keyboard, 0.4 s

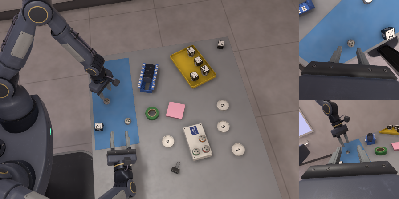R -206 1181 494, -13 0 99, 96 25 13, 48. L -291 1243 732, 1 100 0, -54 0 -84, 44. Base. Camera 1326, -6 87 48, 100 7 0

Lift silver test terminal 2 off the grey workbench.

L> a7 f12 s4 e3
